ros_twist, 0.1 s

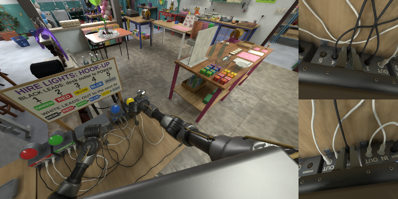R 586 31 50, 31 15 -94, -42 91 0, 10. L 482 263 49, 32 14 -94, -41 91 0, 10. Base. Camera 126 -16 768, 65 -14 -75, -21 -98 0

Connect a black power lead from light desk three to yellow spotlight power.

right_twist: {linear: {x: 0.015, y: 0.004, z: -0.006}, angular: {x: -0.04, y: 0.01, z: -0.04}}
right_gripper: {position: 0.000}
left_twist: {linear: {x: 0.012, y: 0.010, z: -0.003}, angular: {x: 0.00, y: 0.00, z: 0.00}}
left_gripper: {position: 0.000}
cmd_vel: {linear: {x: 0.000, y: 0.000}, angular: {z: 0.00}}
